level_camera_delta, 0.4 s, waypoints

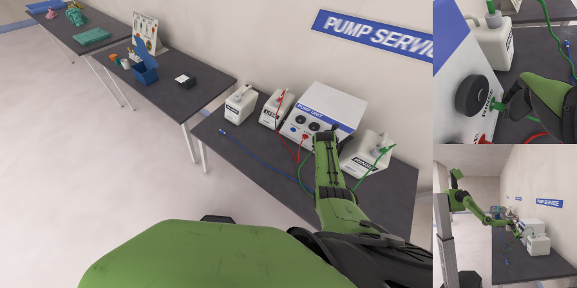R 557 684 415, 11 73 67, 68 44 -59, 1, tips 5 37 123, 15 61 127, 7 44 69, -10 41 61. Base. Head 4 58. Camera 778, 0 85 53, 100 0 0

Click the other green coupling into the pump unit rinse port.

R500501496501500499510t510491501i499505498m500498504r500499505 B500500500
